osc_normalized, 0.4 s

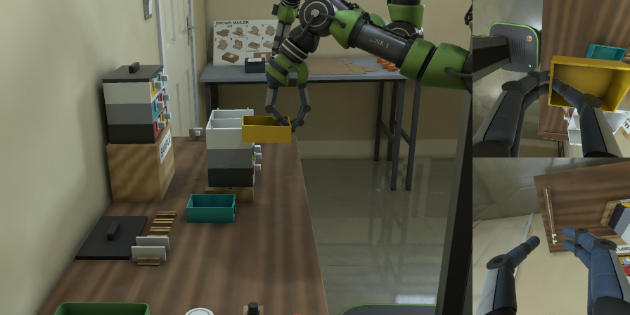R 406 -426 297, 24 0 -97, 3 100 1, 35, tips 0 -27 146, 12 25 147, -12 25 147. L 392 106 217, -4 0 -100, 100 1 -4, 0, tips 0 7 144, 12 -7 146, -12 -7 146. Base. Camera 440 1188 542, 6 -94 -35, -100 -6 -3

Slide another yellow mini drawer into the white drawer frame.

[0.002, 0.000, -0.001, 0.000, 0.000, 0.000, 0.44, 0.000, 0.000, 0.000, 0.000, 0.000, 0.000, 0.000, 0.000, 0.000, 0.333, -0.473, 0.039, 0.000, 0.000, 0.000, 1.00, 0.000, 0.000, 0.000, 0.000, 0.000, 0.000, 0.000, 0.000, 0.000, 0.000, 0.000, 0.000]
